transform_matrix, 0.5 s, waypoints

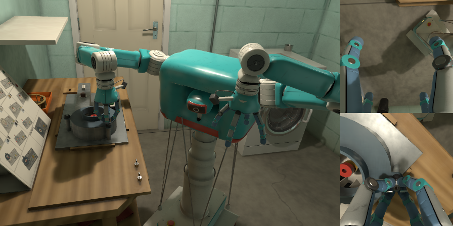R 457 -197 114, 0 0 -100, 75 67 1, 10, tips 0 -11 122, 11 0 123, 0 13 123, -12 0 123. L 394 262 209, 0 0 -100, 0 -100 0, 126, tips 0 73 123, 73 0 123, 0 -73 123, -73 0 123. Base. Camera 1054 435 603, -75 -46 -47, -55 83 6
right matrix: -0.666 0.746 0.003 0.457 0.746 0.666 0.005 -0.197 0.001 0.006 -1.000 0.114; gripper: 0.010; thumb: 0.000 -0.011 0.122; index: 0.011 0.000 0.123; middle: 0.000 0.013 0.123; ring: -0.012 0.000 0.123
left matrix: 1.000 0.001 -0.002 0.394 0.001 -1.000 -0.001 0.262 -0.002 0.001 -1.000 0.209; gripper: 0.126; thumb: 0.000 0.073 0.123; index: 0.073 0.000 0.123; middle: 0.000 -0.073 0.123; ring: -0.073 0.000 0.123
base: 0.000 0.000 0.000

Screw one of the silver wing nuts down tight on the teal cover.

right matrix: -0.664 0.747 0.003 0.457 0.747 0.664 0.007 -0.197 0.003 0.007 -1.000 0.109; gripper: 0.000; thumb: 0.000 -0.006 0.120; index: 0.003 0.000 0.119; middle: 0.000 0.005 0.119; ring: -0.003 0.000 0.119
left matrix: 1.000 0.001 -0.001 0.394 0.001 -1.000 0.000 0.262 -0.001 0.000 -1.000 0.209
